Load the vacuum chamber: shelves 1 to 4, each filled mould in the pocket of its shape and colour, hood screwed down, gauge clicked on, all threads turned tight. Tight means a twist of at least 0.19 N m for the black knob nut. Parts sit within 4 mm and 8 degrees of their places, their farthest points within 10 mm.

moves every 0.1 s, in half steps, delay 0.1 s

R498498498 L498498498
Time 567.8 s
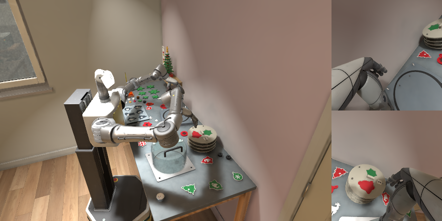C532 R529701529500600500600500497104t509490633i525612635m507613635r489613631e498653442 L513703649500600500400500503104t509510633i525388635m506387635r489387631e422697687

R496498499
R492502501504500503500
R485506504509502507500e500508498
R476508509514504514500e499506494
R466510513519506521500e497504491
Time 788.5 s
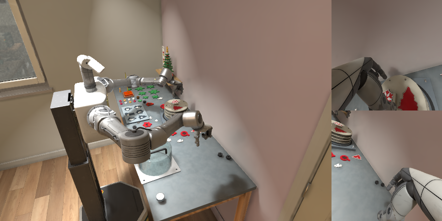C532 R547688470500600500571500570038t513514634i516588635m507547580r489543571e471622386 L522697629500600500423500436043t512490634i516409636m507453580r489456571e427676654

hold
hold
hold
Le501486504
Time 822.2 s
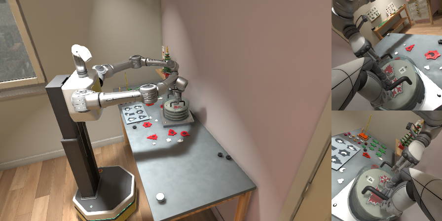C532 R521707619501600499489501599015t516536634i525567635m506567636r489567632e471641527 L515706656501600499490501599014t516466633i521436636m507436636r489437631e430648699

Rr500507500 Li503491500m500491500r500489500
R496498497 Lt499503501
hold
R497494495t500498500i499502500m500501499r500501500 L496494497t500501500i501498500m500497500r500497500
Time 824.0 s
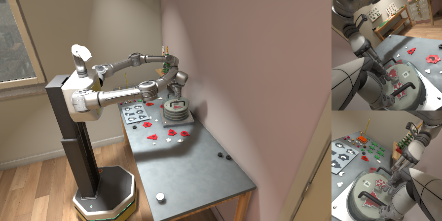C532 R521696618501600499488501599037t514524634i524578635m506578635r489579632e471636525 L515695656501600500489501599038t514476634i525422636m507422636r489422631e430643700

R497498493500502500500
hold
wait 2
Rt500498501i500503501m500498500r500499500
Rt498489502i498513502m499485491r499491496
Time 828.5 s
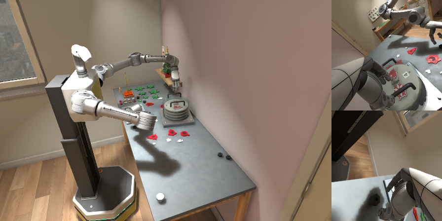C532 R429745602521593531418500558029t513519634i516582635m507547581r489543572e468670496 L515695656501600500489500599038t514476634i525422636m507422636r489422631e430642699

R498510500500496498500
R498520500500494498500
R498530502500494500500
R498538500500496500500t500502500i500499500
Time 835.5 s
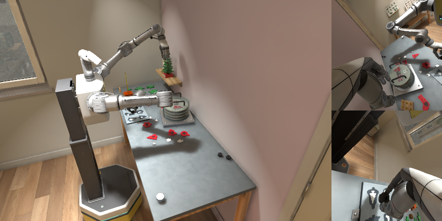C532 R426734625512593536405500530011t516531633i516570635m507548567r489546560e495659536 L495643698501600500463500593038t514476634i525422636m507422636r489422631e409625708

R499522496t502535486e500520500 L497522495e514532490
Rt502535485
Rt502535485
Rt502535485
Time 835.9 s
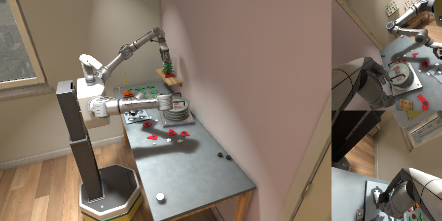C532 R426737624512593536405500530011t515531633i516570635m507548567r489546560e495661535 L494646698501600500463501593038t514476634i525422636m507422636r489422631e410629707

Rt502535485
Rt502535485
R498494498t502536485 L498492498
R498482498t502536485 L499480496
R496462497t502535485 L497460495
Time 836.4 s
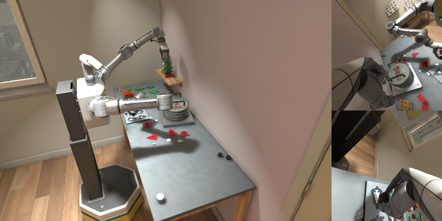C532 R426736624512593536405500530011t515531633i516570635m507548567r489546560e495660535 L494645699501600500463501593038t514476634i525422636m507422636r489422631e410628707

R496440497t502535485 L497438495
R496434497t502535485 L497430495
R498446498t502536485 L497442493
R498466498t502536485 L497466495
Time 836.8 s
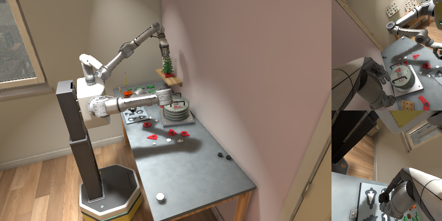C532 R426725624512592536405500530011t515531633i516570635m507548567r489546560e494648535 L494634698501600500463501593038t514476634i525422636m507422636r489422631e414621701

Rt502535485 L498486498
Rt502535485
R498500498t502535485
Rt502536485
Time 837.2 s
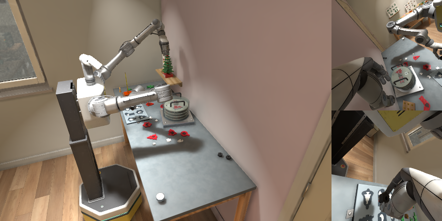C532 R426723625512593536405500530011t515531633i516570635m507548567r489546560e494646535 L494631699501600500463501593038t514476634i525422636m507422636r489422631e415620699

Rt502536485
Rt502535485
R497500495t502535485
Rt502535485
Rt502536485
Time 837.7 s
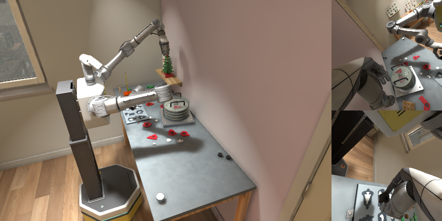C532 R426723624512593536405500530011t515531633i516570635m507548567r489546560e494646535 L494631698501600500463500593038t514476634i525422636m507422636r489422631e415620699

Rt502536485
Rt502535485
Rt502535485
R498508498t502535485e500504502 L497506495e507506493
R498524498t502536485e500520502 L497522495e507522493
R498540498t502536485e500538500 L499540496e507540495
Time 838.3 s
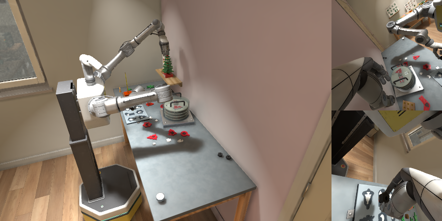C532 R426724624512593536405500530011t515531633i516570635m507548567r489546560e494647535 L494632698501600500463500593038t514476634i525422636m507422636r489422631e415621699

R498550498t502535485e500550500 L499550496e506548499
R498550498t502535485e500550500 L499550496e504548499
R496546497t502535485e500546500 L497546495e507548497
R496534497t502536485e498532500 L495534495e512540490
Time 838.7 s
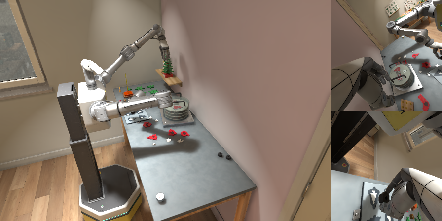C532 R426735624512593536405500530011t515531633i516570635m507548567r489546560e494659535 L495644698501600500463500593038t514476634i525422636m507422636r489422631e414632700

R497518495t502536485e498514500 L497518495e515524484
R499504496t502535485
Rt501535485 L497496493
Rt501535485
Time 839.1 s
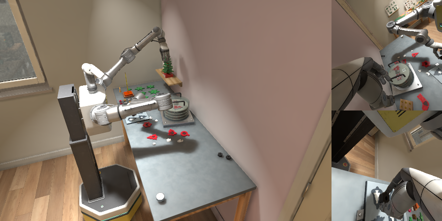C532 R426737624512593536405500530011t515531633i516570635m507548567r489546560e494661535 L495646698501600500463501593038t514476634i525422636m507422636r489422631e415635699

Rt501536485
Rt501536485
R500488498t501536485
R505472497t501535485
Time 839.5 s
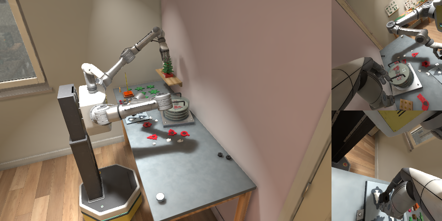C532 R426737624512593536405500530011t515531633i516570635m507548567r489546560e494661535 L494646698501600500463500593038t514476634i525422636m507422636r489422631e415635699

R536472487500504500500t501535485
R574482477500506500500t501535485
R610496466500510502500t501536485
R627502463500512500500t501536484
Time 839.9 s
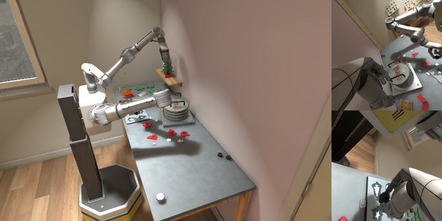C532 R439733621513593536406500534011t515531633i516570635m507548567r489546560e492649525 L494646698501600500463501593038t514476634i525422636m507422636r489422631e415635699

R635504462498512500500t501536485
R633504462498510500500t501535485
R633504462498510500500t501535484i507464483
R634506460498512498500t501535485
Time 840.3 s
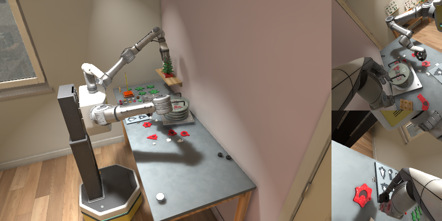C532 R464734614514593535408499540011t515531633i516570635m507548567r489546560e493652512 L494646698501600500463500593038t514476634i525422636m507422636r489422631e415635699

R627506463498512498500t501536484e499540453
R616506467498510498500t501536484e499532467
R587504477498508500500t501536484e500522486
R557502484t501536484e501516494
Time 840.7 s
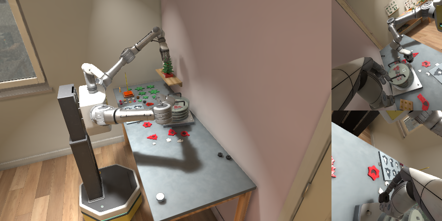C532 R489735607517593533412500547011t515531633i517570635m507548567r489546560e493660500 L494646698501600500463500593038t514476634i525422636m507422636r489422631e415635700

R528500490t501536484e502508502
R509498495500502498500t501536484
Rt501536484
Rt501536484 L496498497
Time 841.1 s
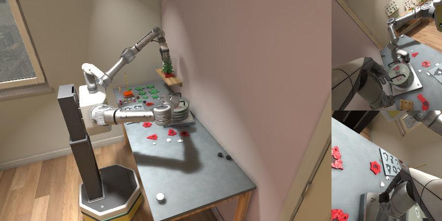C532 R495735606518593533413500549011t515531633i517570635m507548567r489546560e492662498 L494646698501600500463500593038t514476634i525422636m507422636r489422631e415635699

Rt501536484
Rt501536484
R498498500t501536484
R498498502t501536484
Rt501536484
Rt501536484
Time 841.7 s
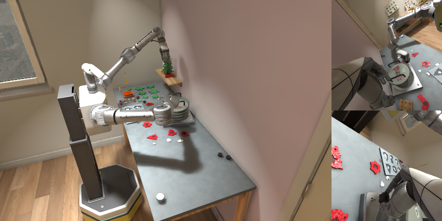C532 R495735606518593533413500549011t515531633i517570635m507548567r489546560e492661499 L495646698501600500463500593038t514476634i525422636m507422636r489422631e415635699

Rt501536484
Rt501536484
R498500498t501536484
R498504500t501536484
R498508500t501536484
R498510500t501536484
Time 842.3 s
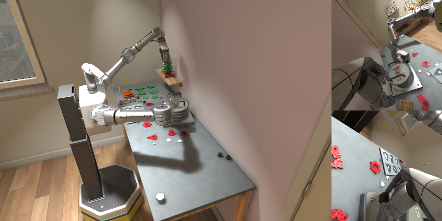C532 R495736606518593533413500549011t515531633i517570635m507548567r489546560e493662499 L494646698501600500463500593038t514476634i525422636m507422636r489422631e415635699

R498510498t501536484
R498510498t501536484
R498510500t501536484
R498512500t501536484
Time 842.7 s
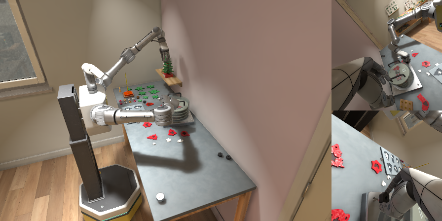C532 R495739606518593533413500549011t515531633i517570635m507548567r489546560e493663499 L494646698501600500463500593038t514476634i525422636m507422636r489422631e415635699

R498512498t501536484
R498510498t501536484
R498510498t501536484
R498510498t501536484
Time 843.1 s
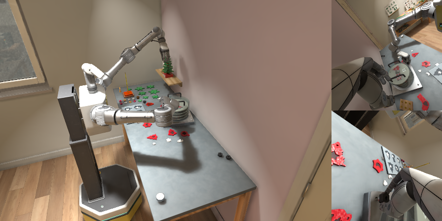C532 R495741606518593533413500549011t515531633i517570635m507548567r489546560e493665499 L495646698501600500463500593038t514476634i525422636m507422636r489422631e415635699

R498510498t501536484
R498510500t501536484
R498510500t501536484
R498510498t501536484
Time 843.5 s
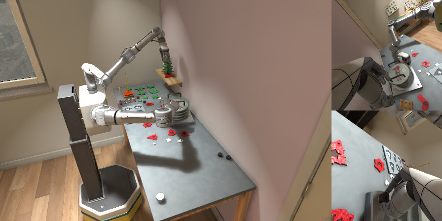C532 R495744606518593533413500549011t515531633i517570635m507548567r489546560e493667500 L494646698501600500463500593038t514476634i525422636m507422636r489422631e415635699

R498508498t501536484
Rt501536484i507463482
Rt501537484
Rt501537484
Rt501537484
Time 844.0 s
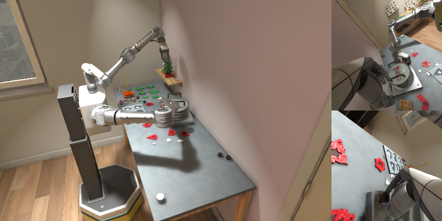C532 R495744606518593533413500549011t516532633i516570635m507548567r489546560e493667500 L494646698501600500463500593038t514476634i525422636m507422636r489422631e415635699

R498504500t500523492i504476491
R498498500t500504499i501496499
R498496500t500499500i500501500
hold
R495498495e500494502
R490498484t500500499i500501500
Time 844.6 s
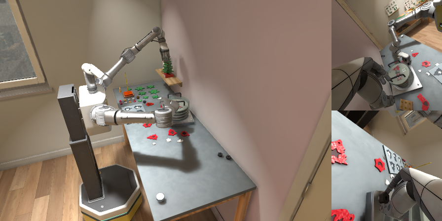C532 R495744606518593533413500549015t515529634i516572635m507548567r489546560e493666500 L495646698501600500463500593038t514476634i525422636m507422636r489422631e415635699

R489498478t500499500
R499498478i500501500
R511498494
R525498524
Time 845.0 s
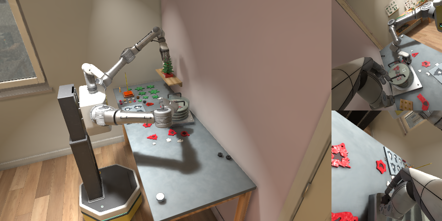C532 R493744603518593533413500549017t515528633i516574635m507548567r489546560e493666497 L494646698501600500463500593038t514476634i525422636m507422636r489422631e415635699

R520500541
R500500540i501494499
R476500514i501495499
R465496478t500499500i500499500m500499504r500499503e495486481
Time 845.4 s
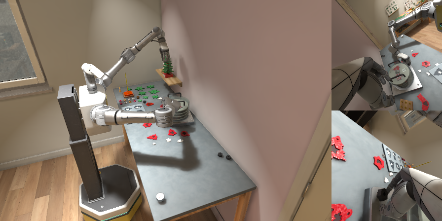C532 R497744609518593533413500548017t515528634i516574635m507548567r489546560e494668503 L495646698501600500463500593038t514476634i525422636m507422636r489422631e415635699

R472496455m500499506r500498506e491488464
R496498457m500500506e493498469
R519500483t501505499m500500502r500499504
R531500519m500500502r500500503
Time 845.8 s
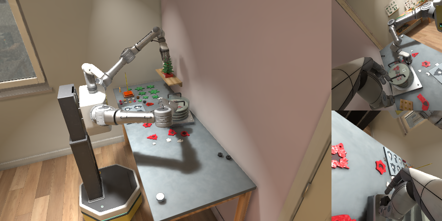C532 R493744604519593533413500549019t514525634i516573635m507547573r489544565e493665497 L494646698501600500463500593038t514476634i525422636m507422636r489422631e415635699

R524500542t500501500m500500502r500500503
R502500539m500500504
R478498515i500496500m500500502
R465496478i500499500m500500502e496490485
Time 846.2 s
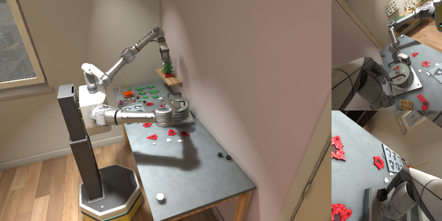C532 R496744609518593533413500548017t515527633i516574635m507547576r489544569e494668503 L495646699501600500463500593038t514476634i525422636m507422636r489422631e415635699

R472496455m500500502r500499502e491490464
R496498457t501504500e493500469
R521500483i500501500m499500502e499512492
R531500521e508516528
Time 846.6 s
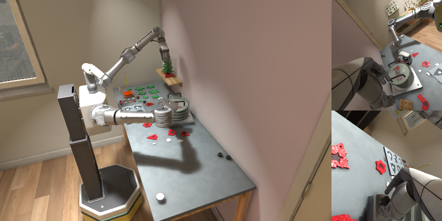C532 R493744604519593533413500549018t514526634i516573635m507547578r489543570e493665497 L494646698501600500463500593038t514476634i525422636m507422636r489422631e415635699

R524500542e511516544
R500500538i500495499e510508542
R476500514t500499500i500495499e503494519
R465498478i500498500
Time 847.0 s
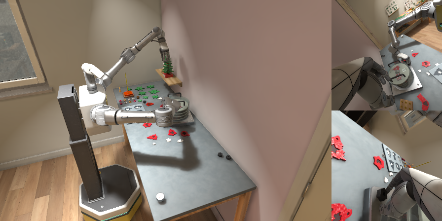C532 R497744609518593533413500548017t515528634i517575635m506547579r489543571e494667503 L495646699501600500463500593038t514476634i525422636m507422636r489422631e415635699

R474496456m500500501
R496496457t501504499
R519498483t501506499i499500500
R531500519
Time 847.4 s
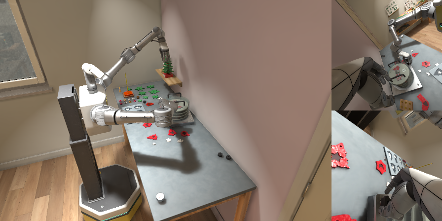C532 R493744603518593533413500549018t515526634i517574635m506547580r489543571e493666497 L494646698501600500463500593038t514476634i525422636m507422636r489422631e415635699

R524502540t500501501
R502500539i500495499
R476500514t500499500i500495499e503494519
R465496478i500498500e496488485
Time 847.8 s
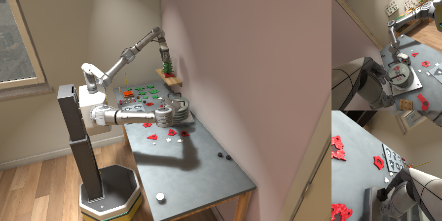C532 R496745610518593533413500549017t515528635i516575635m506547580r489543571e494667503 L495646699501600500463500593038t514476634i525422636m507422636r489422631e415635699

R472496457e491488464
R496498457
R521498483t501506499
R533498519
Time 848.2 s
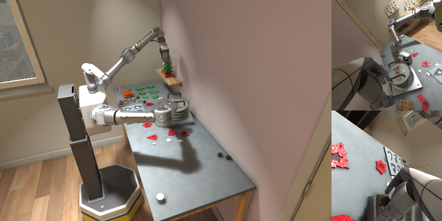C532 R492744604518593533413500549019t514525634i516574636m506547580r489543571e493665498 L494646698501600500463500593038t514476634i525422636m507422636r489422631e415635700

R524500540t500501500i500499500
R500500538i500495499
R476500514i500496499e503494519
R463498478t500499500e496484487
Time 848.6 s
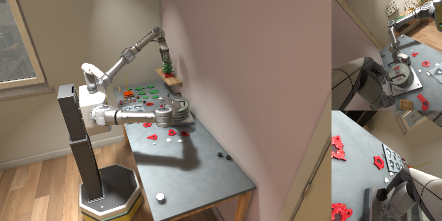C532 R496745610518593533413500549016t515528634i516574635m506547580r489543571e494667503 L495646699501600500463500593038t514476634i525422636m507422636r489422631e415635699

R472496455i499500500
R496498457t501504500i500501500
R521498483
R533500519
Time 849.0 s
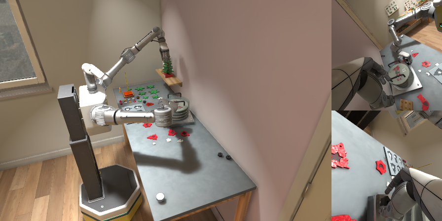C532 R493744603518593533413500549018t515526634i516574635m506547580r489543571e493666497 L494646698501600500463500593038t514476634i525422636m507422636r489422631e415635699

R524500542i500499500
R500500538i500494500
R476500514t500499500i500494500e503494519
R463498476i500498500e496488485
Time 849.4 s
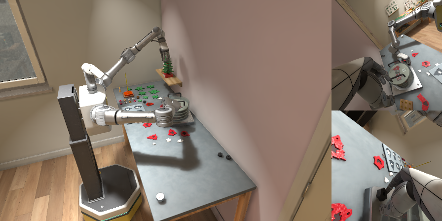C532 R497745610518593533413500548017t515528634i517575636m506547580r489543571e494668503 L495646699501600500463500593038t514476634i525422636m507422636r489422631e415635699

R472496457e491488464
R498498459t501504499
R521498483t501506499i499501500
R531500519
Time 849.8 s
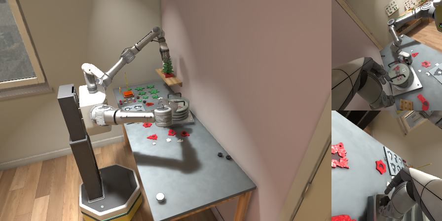C532 R493745603518593533413500549018t515526634i517573636m506547580r489543571e493666498 L494646698501600500463500593038t514476634i525422636m507422636r489422631e415635699

R524500540t500501500
R500500538i500495499
R476498514t500499500i500495499
R463496478i500498499e496484487
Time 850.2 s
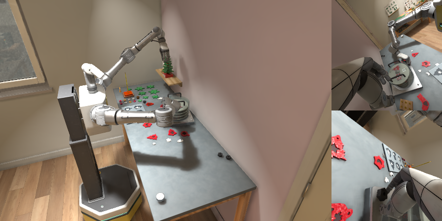C532 R496745610518593533413500549017t515528634i516575636m506547580r489543571e494667503 L495646699501600500463500593038t514476634i525422636m507422636r489422631e415635699

R472496455
R496498457
R521500481t501506499
R533500519i500500501
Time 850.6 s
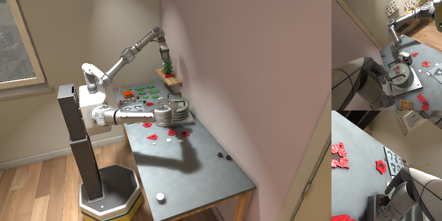C532 R492745604518593533413500549019t514525634i516574635m506547580r489543571e493665498 L494646698501600500463500593038t514476634i525422636m507422636r489422631e415635699

R524500542t500501500
R500500540
R480500523i500495499
R481498507i500499499
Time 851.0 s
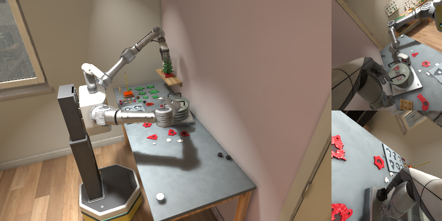C532 R496745610518593532413500549017t515528634i517574636m506547580r489543571e494667504 L495646699501600500463500593038t514476634i525422636m507422636r489422631e415635699

hold
hold
hold
R486498476e496494483
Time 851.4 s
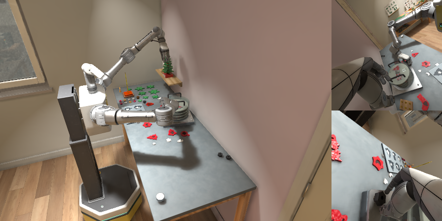C532 R494745611518593533413500549017t515527634i517574635m506547580r489543571e494667504 L494646698501600500463500593038t514476634i525422636m507422636r489422631e415635699

R477496454500498500500e491486464
R491496452
R512498472
R529498508t501504500
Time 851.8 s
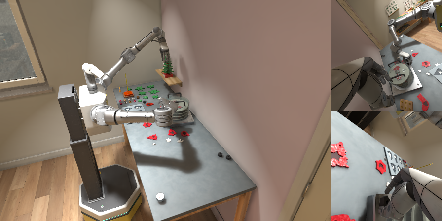C532 R493745604518593533412500548018t515526634i517574635m506547580r489543571e493666498 L494646698501600500463500593038t514476634i525422636m507422636r489422631e415635699

R529500537t500501500
R510500542i499497500
R482500526t500499500i499496500
R465498489e497488491
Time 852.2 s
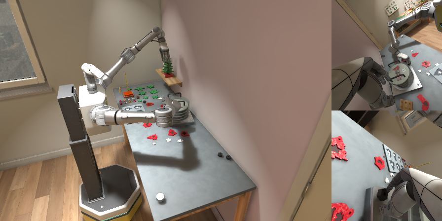C532 R497745609517593533412500548017t515528634i517576635m506547580r489543571e494668503 L495646698501600500463500593038t514476634i525422636m507422636r489422631e415635699

R468496459i500499500e491486464
R491498454e492498462
R514498472t501505499e497512481
R531500509e505516517
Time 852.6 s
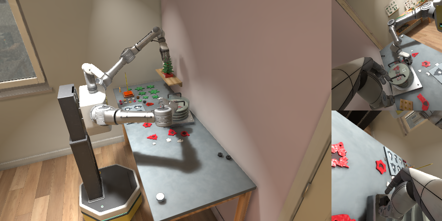C532 R493745604518593533412500548019t514526634i516574636m506547580r489543571e493666498 L494646698501600500463500593038t514476634i525422636m507422636r489422631e415635699

R528500539e511518544
R508500542i500495499e510510542
R482500526i500494499e504496525
R465498489i500498499
